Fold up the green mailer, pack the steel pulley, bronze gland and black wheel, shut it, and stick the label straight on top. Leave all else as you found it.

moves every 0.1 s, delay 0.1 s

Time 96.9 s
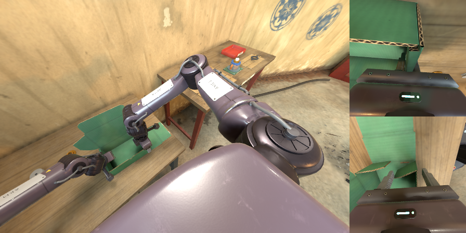C553 R455664321496600506561507421078e517558340 L400675303471588538421500439013e384575220 E462553

R499499501
hold
hold
R500496501
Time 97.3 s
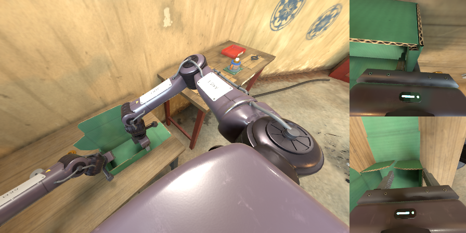C553 R454664322496600506561507421078e517558340 L401675303472588538421501439013e384575220 E462553

R501479499 L500510499
R502463497
R502473497 L499509499
R502491498
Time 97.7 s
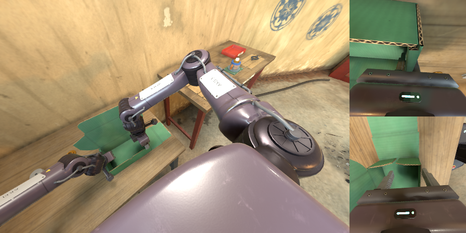C553 R455655321496600506561507421078e519553340 L401675303472588538421501439013e384575219 E462553

hold
hold
R508504511498515500472
R517508521496529501500e520508505 L500509499502500502500
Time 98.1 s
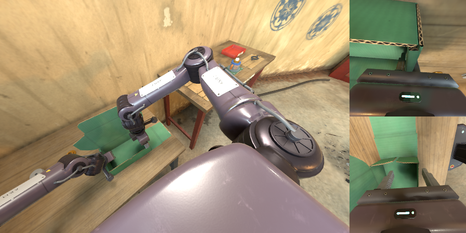C553 R455653321496600506561507421078e520552341 L401675303471588538421501439013e384575219 E462553

R521510526496534501500e524509505
R521510525496535501500e524510504
R520510525496535501500e524509503
R520510525495534500500
